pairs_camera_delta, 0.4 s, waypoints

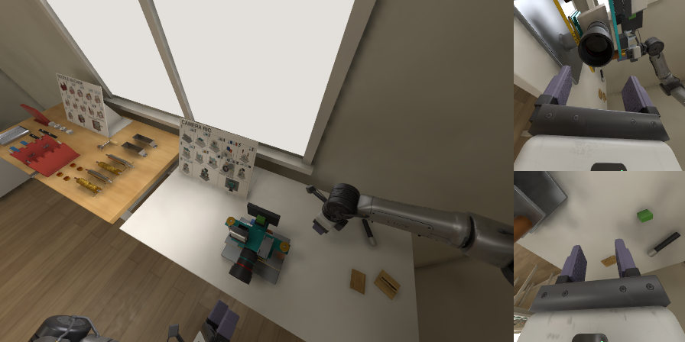R 234 187 604, 0 60 80, 75 -53 40, 48. L -88 405 492, 48 -68 56, 45 -35 -82, 82. Base. Camera 776, 0 -60 -80

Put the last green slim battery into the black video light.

R: position x=+98 y=+14 z=+135 rotation rx=+0.3 ry=-7.5 rz=-9.9 | L: position x=+0 y=+0 z=+0 | base forward=+0 left=+0 turn_left=+0.0
